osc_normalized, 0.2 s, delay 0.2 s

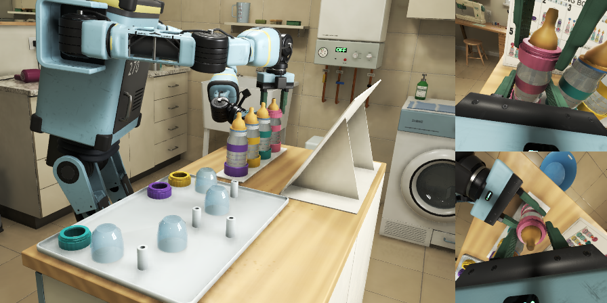R 535 20 142, 0 -1 -100, 88 47 0, 58. L 539 17 78, 89 -43 -18, -43 -90 -1, 57. Base. Camera 509 -1300 416, -8 95 -31, 99 10 5

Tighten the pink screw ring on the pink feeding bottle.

[0.002, 0.002, -0.005, 0.008, -0.003, -0.671, 0.03, 0.000, 0.000, 0.000, 0.000, 0.000, 0.000, 0.14, 0.000, 0.000, 0.000]
